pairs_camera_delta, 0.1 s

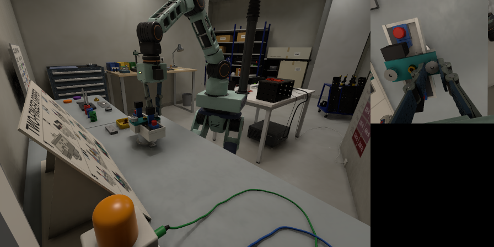R -124 -50 697, -1 92 38, 75 -25 62, 25. Base. Camera 349, 1 -92 -38

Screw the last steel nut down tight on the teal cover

position x=+0 y=-1 z=+1 rotation rx=+0.2 ry=+23.6 rz=+9.7 grip=-25 | base forward=+0 left=+0 turn_left=+0.0
